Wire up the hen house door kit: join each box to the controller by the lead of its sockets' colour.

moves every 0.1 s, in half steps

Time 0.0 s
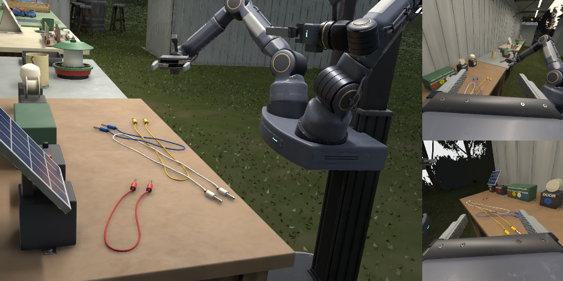C518 R467579707485507401402508516110e530519756 L548525581429507570570502571110e635489595

R502498499 L502500499500500500495
L492512498498504497500
L475530493494510494486
L457552490488518491500
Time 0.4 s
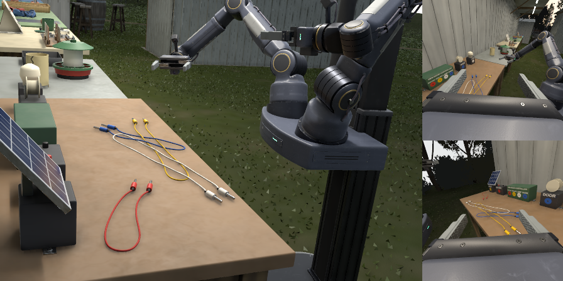C518 R467579707485507401402508516110e530519756 L544530580433511573574502567106e631488591

L444568486484522488477
L436578484482524485500
L436580484480526486491
L436582484479528487500
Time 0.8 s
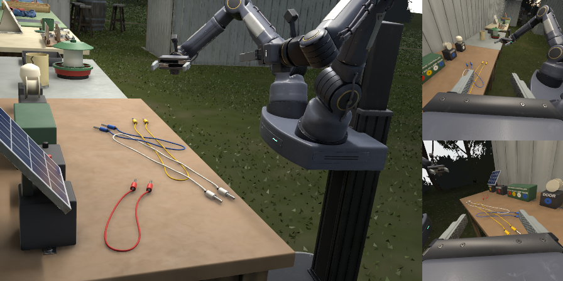C518 R467579707485507401402508516110e530519756 L530547577450528582586501552078e606486578

L435582482479528487491
L435580482480524489500
L436582481479524491491
L436580481477526492500
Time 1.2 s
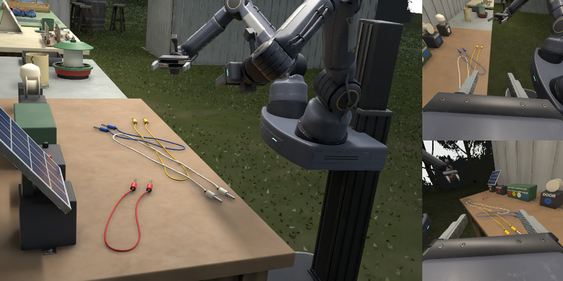C518 R467579707485507401402508516110e530518756 L516565573470545584594501533060e580491570

L435580479475526493491
L435578479476526495500
L435578479476526495491
L435578479475526496500
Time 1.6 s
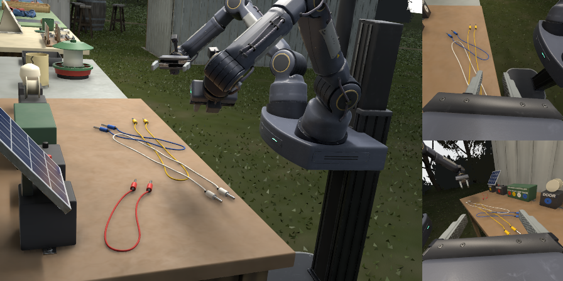C518 R467579707485507401402508516110e530518756 L501582568489560579599500513042e559502566

L433580479476526498492
L436576477477524499500
L436576477475524500496
L448562481480520502500
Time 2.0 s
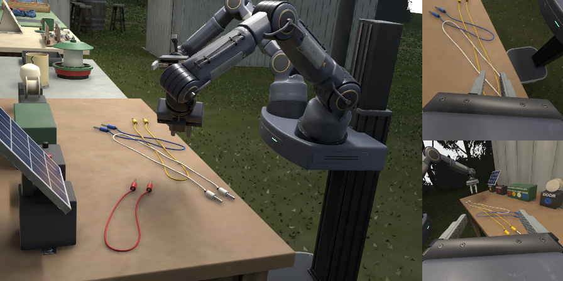C518 R467579707485507401402508516110e530518756 L487599563504573568600500494030e541518566

L463546487485516502500
L478528490
L491508496497502502500
L502500499498500501500
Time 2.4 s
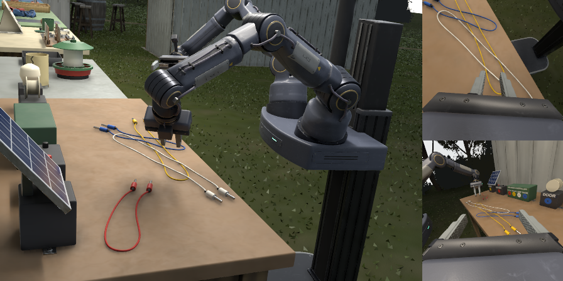C518 R467579707485507401402508516110e530518756 L482604562507576564599500488030e536526566

hold
L502498499
hold
B501501501
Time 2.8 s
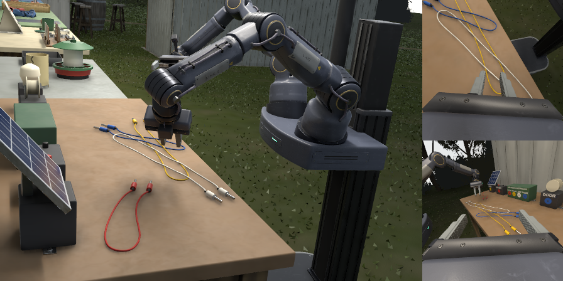C518 R467579707485507401402508516110e530518756 L482604562508577564599500488030e536526566

B509504507
B523510517
B537516528
B547520535
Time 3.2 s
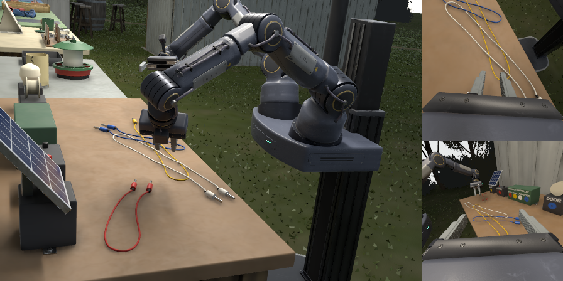C518 R454579691491507401401508510110e518519747 L479604547504577564600500495030e532526558

B550522537
B547521535
B539518530
B526512521
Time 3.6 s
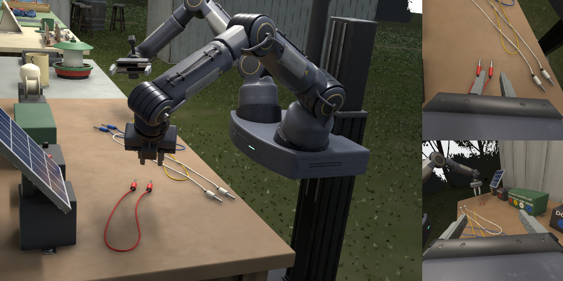C518 R435579663501507400400509500110e492518724 L473604523497577564600500504030e526525538

B512506510
hold
hold
hold
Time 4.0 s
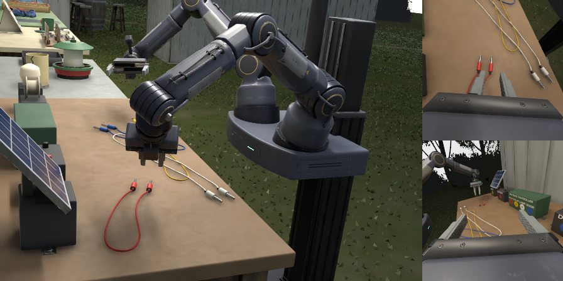C518 R434579662501507400400508499110e488518720 L474603521497577564600500505030e526525535

hold
hold
hold
hold
L501514502
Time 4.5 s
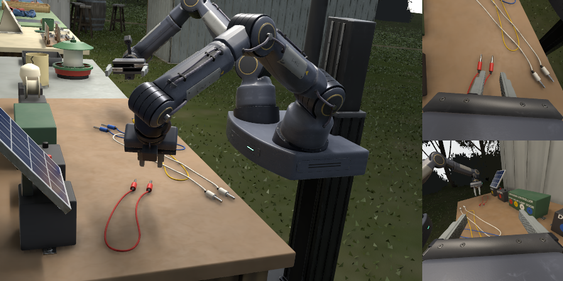C518 R434579661501507400400508499110e488518720 L474604521497577564600500505030e525525534

L498530501
L498534501
L500524500
L503514501
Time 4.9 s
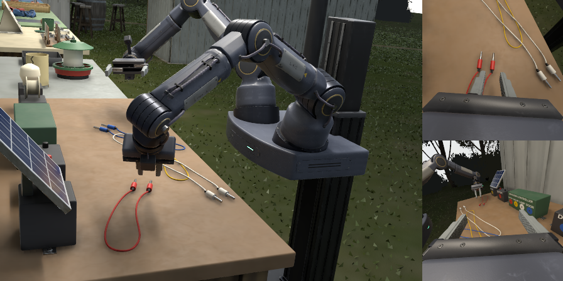C518 R434579661501507400400508499110e488518720 L473610521497577564600500505030e524529534

hold
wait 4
L503498501
L504498500
hold
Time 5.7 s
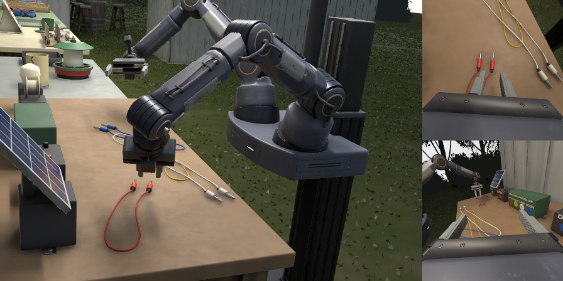C518 R434579661501507400400508499110e488518720 L473610521497577564600500505030e524529534

hold
hold
L500514521501502502500
L499532542501504502500
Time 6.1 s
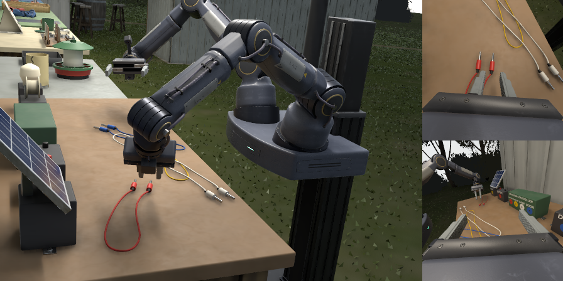C518 R434579661501507400400508499110e488518720 L473613524497576564600500504030e524529534

L498544549500504500500
L500548544500504500500
L501544530500502500500
L501536513
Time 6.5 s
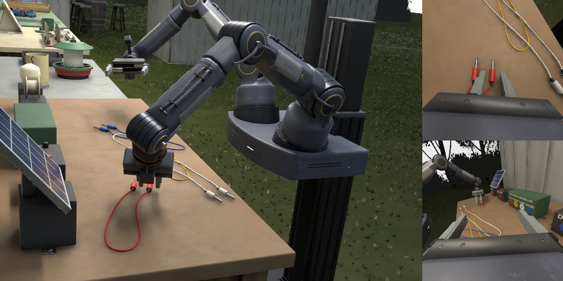C518 R434579661501507400400508499110e488518720 L473622532499576564600500502030e521530536

L502520503
hold
hold
L503498501500500500470
hold
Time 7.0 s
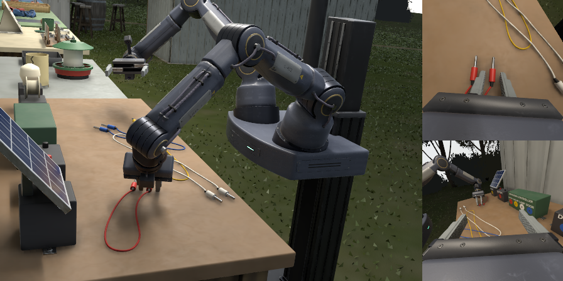C518 R434579661501507400400508499110e488518720 L473624532499576564600500502030e520532536

hold
hold
hold
hold
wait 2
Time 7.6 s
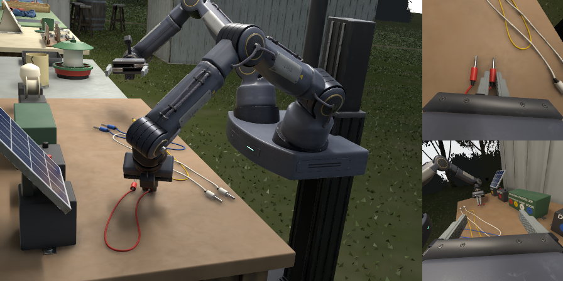C518 R434579661501507400400508499110e488518720 L473624532499576564600500502012e520532536

L502474499
L500448500
L498434501500492500500
L494436501500484500500
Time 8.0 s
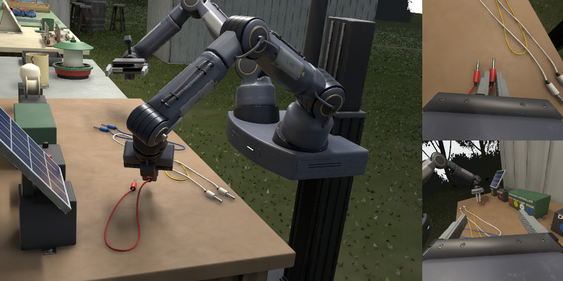C518 R434579661501507400400508499110e488518720 L472615532497577564600500504012e522526537

L488458502500474500500
L483484503500466500500
L483498503500464500500
L483498503501464502500
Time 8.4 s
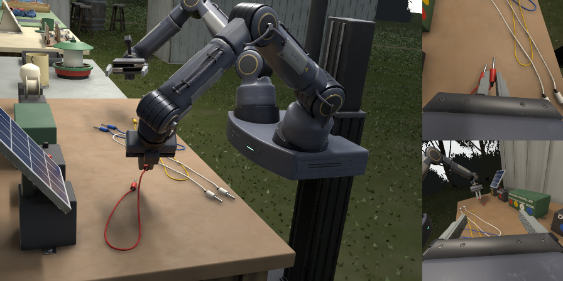C518 R434579661501507400400508499110e488518720 L469610533483577562596500527012e526519539

L483496503501464502500e507480512
L484498500500464500500
L484498500498464501500
L484498500498464501500
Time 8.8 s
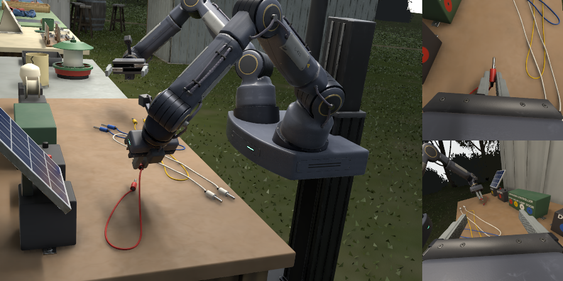C518 R434579661501507400400508499110e488518720 L465610533467576555586500551012e528515541

L486498499500462500500
L486498499500464500500
L486498499500464500500
L484498500500464500500
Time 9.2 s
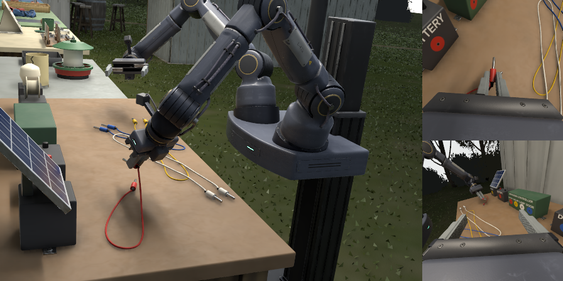C518 R434579661501507400400508499110e488518720 L461610533453577544568500573012e531510544

L484498500500464500500
L486498499500464500500
L486498499500464500500
L486496499498464501500
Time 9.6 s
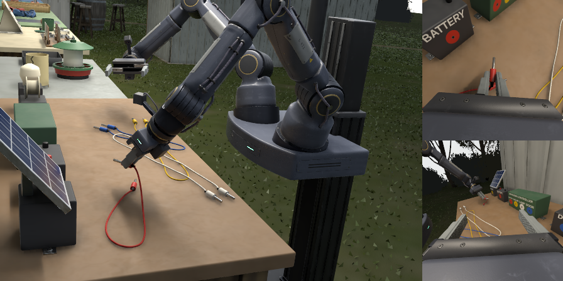C518 R434579661501507400400508499110e488518720 L457610533443577530547500588012e533507547

L487498498498464501500
L487498498500464500500
L487498498500464500500
L487498498500464500500
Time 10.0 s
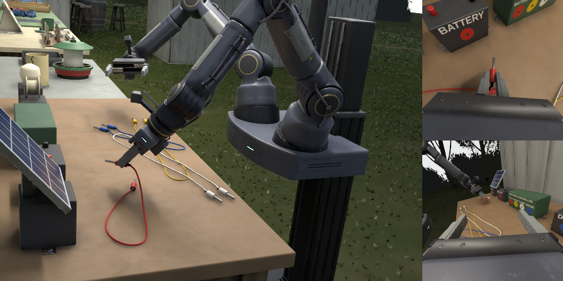C518 R434579661501507400400508499110e488518720 L454610532437577513521500598012e533504550

L489498497501464502500
L489498497501464502500e496496516
L489498497498464501500e494496517
L489498497498464501500e490498519
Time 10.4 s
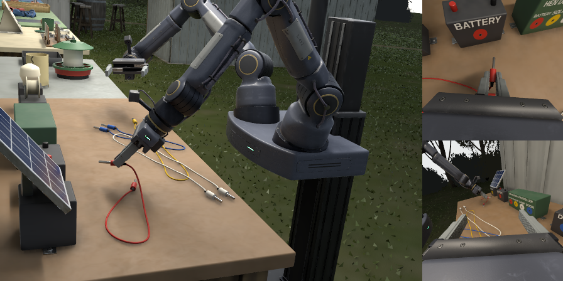C518 R434579661501507400400508499110e488518720 L451609532435576496494500600012e533503554

L491498496500464500500e482500533
L489502497502464499500e468504557
L472508491500468500500e456516553
L457516485498476501500e453530527
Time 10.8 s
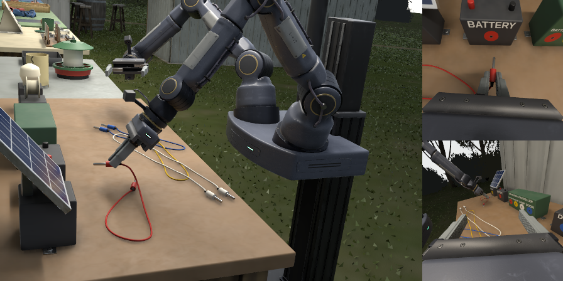C518 R434579662501507400400508499110e488518720 L448610531439577480469500595012e527504563

L455522482500486500500e465536495
L465520483
L482508489
hold
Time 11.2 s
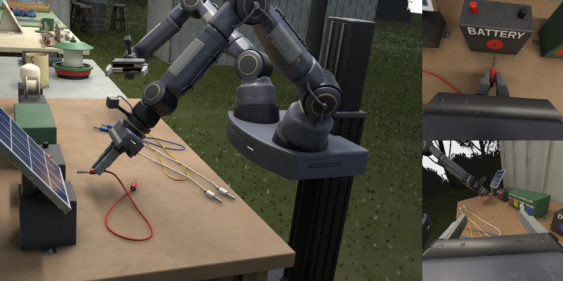C518 R434579661501507400400509499110e488518720 L440614527440577476463500593012e523509559

hold
hold
L483500494
L467500487
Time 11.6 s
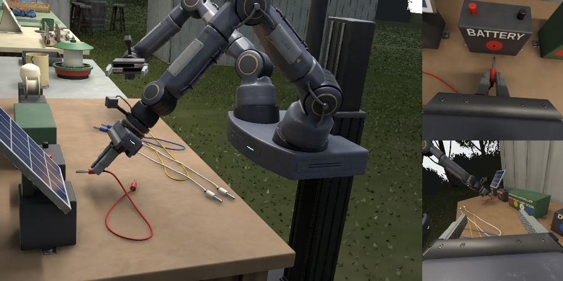C518 R434579662501507400400508499110e488518720 L438614527440577476463500593012e523510557

L467500482
L474498487
L476496491
L476496491499500503500
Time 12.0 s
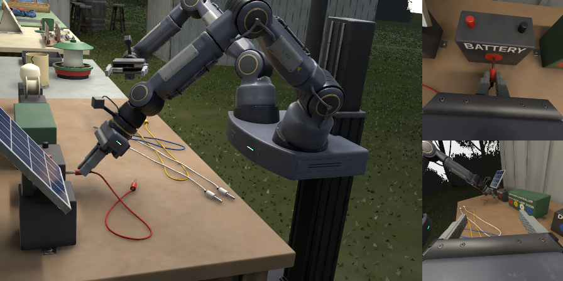C518 R434579661501507400400508499110e488518720 L432614524441577476463500593012e523516547

L471498489
L470498487499500503500
L464496486
L463496484499500505500
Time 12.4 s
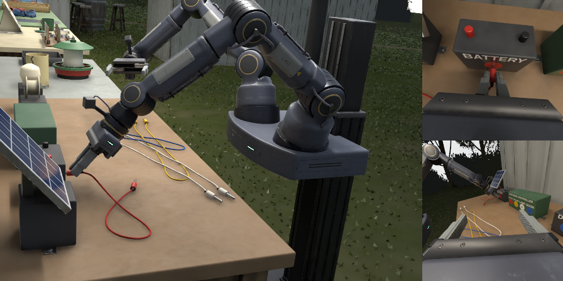C518 R434579662501507400400508499110e488518720 L427614522441577476463501593012e522520543

L469496486
L481496490
hold
L483496491
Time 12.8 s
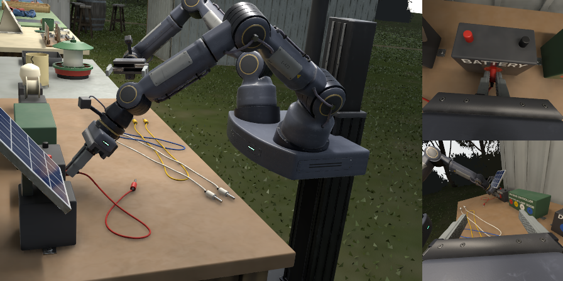C518 R434579662501507400400508499110e488519720 L425614522441577476463500593012e522522542

L493496495500500504500
L502498499499500503500
L504498500
hold
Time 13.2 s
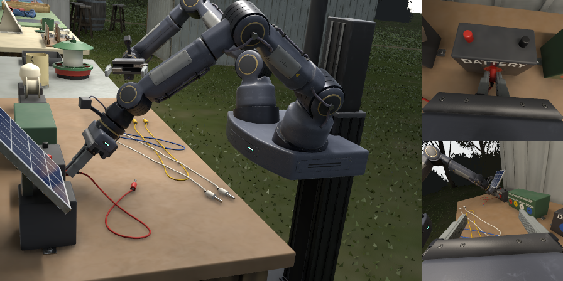C518 R434579661501507400400509499110e488519720 L425614522440577476463500593012e522521543

L503498501
hold
L503498501500502500517
hold
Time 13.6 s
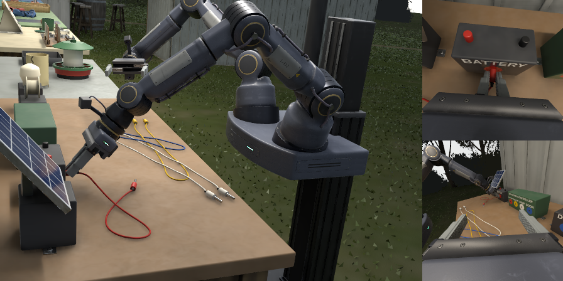C518 R434579661501507400400508499110e488518720 L425614522440577476463500593012e522521543

hold
hold
hold
hold
L505496501
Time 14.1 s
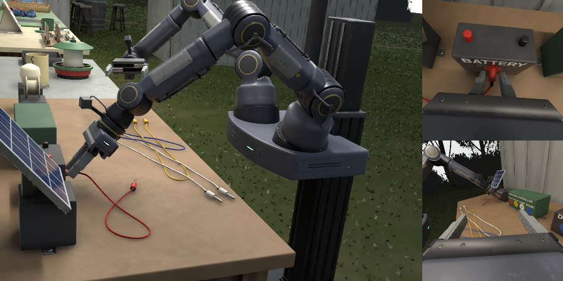C518 R434579661501507400400508499110e488518720 L425614522440577476464500593029e522521543

L523484508
L544468516
L563450522499502498500
L568444526500508496500
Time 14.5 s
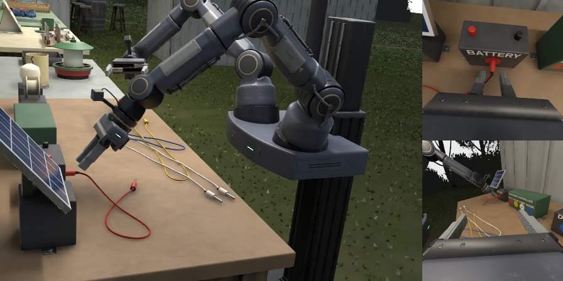C518 R434579662501507400400508499110e488518720 L433608525440577476464501593029e528512546

L556460521497518490500
L539486512495530487500
L529502507493534483500
L528502505491534484500
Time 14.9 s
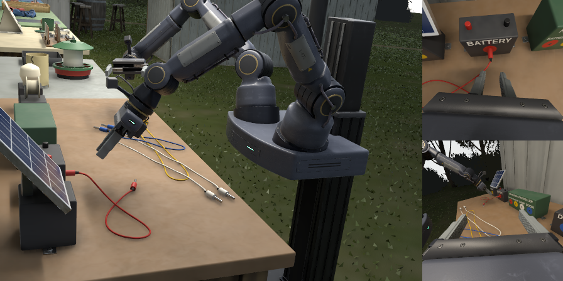C518 R434579661501507400400509499110e488518720 L443604528444581484483507598029e539509537

L525502507491536489500
L524502505492538491500
L522502502496538493500
L519504501498538497500
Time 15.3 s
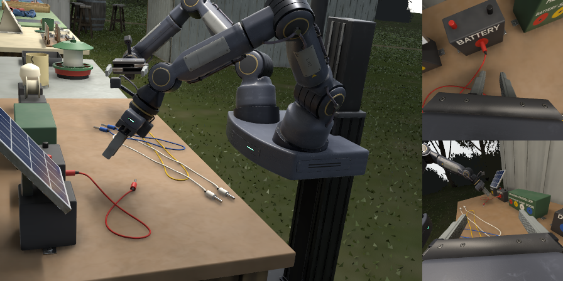C518 R434579661501507400400508499110e488518720 L447604530447585495510512599029e545513528

L517506497499538498500
L515504494502538499500
L514504492504540500500
L514506492505540501500
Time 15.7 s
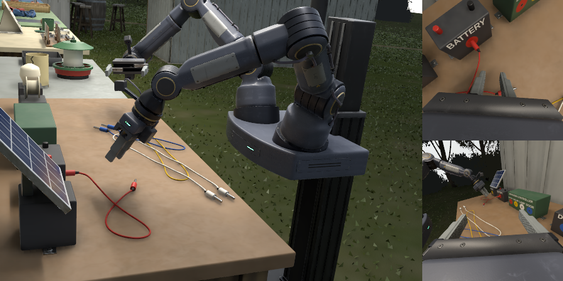C518 R434579661501507400400508499110e488518720 L450605529449585511537511592029e552523517

L512506493505538501500
L512506493503538501500
L515506494503538501500
L515506494504538500500e499546482
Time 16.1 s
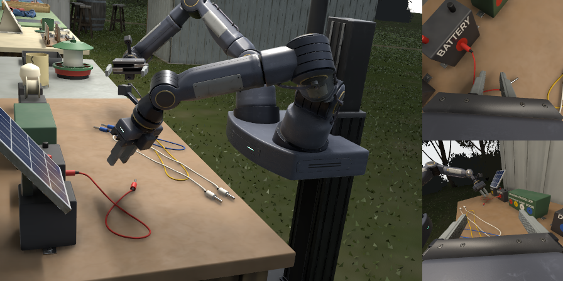C518 R434579661501507400400508499110e488518720 L453607527454584527562509578029e555534510

L515504494504538500500
L515504494504538500500
L517506493503540498500
L517506493503540498500
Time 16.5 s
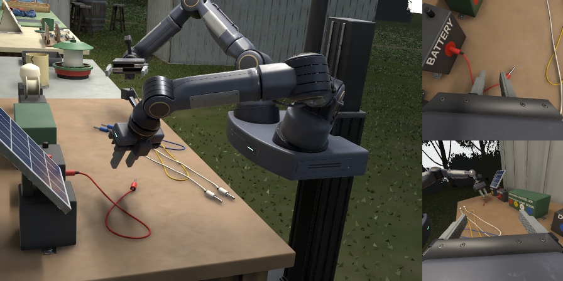C518 R434579661501507400400508499110e488518720 L456608526464584542581506558029e553543507

L517504493503538498500
L517506490503538498500
L517506490503538498500
L518506492502538496500
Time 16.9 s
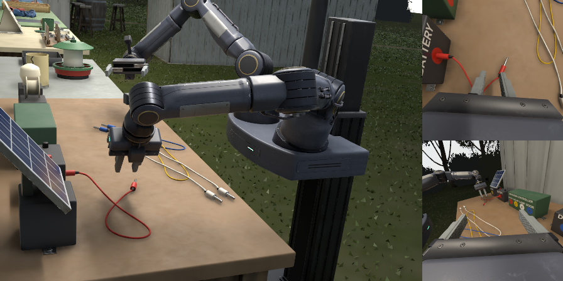C518 R434579661501507400400508499110e488518720 L459610524479583552594503533029e548550508

L518504492502538496500
L516504491502536496500
L514504492501528497500
L510502497501518497500
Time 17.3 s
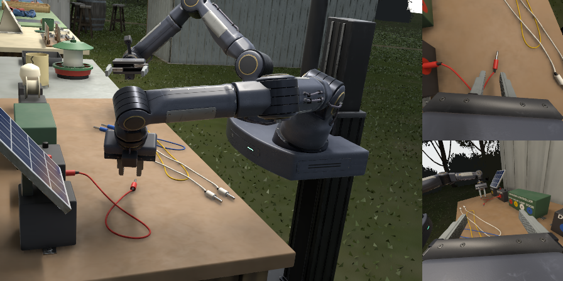C518 R434579661501507400400508499110e488518720 L462611522495582557600500508029e540555511

L508500498500510500500
hold
L503498501500500500500
hold
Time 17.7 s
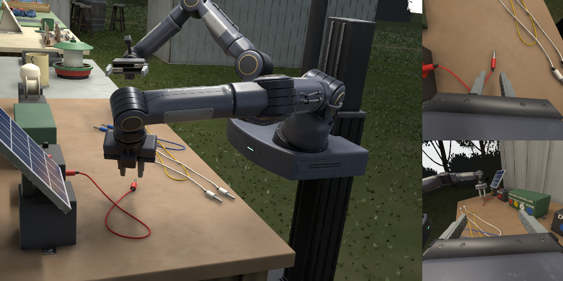C518 R434579661501507400400508499110e488518720 L463611521498582558600500503029e539555512

L502502503
L502516520
L503530537
L502542547500502500500
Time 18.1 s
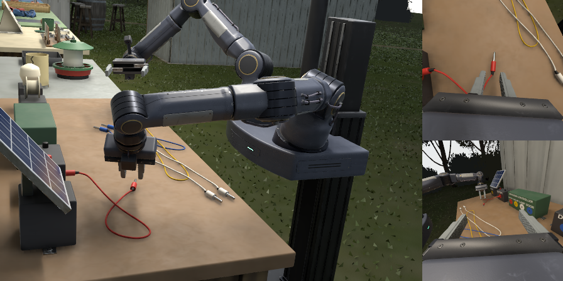C518 R434579661501507400400508499110e488518720 L463614526498582558600500503029e540556511

L502544540
L501542527
L503534514
L503518505
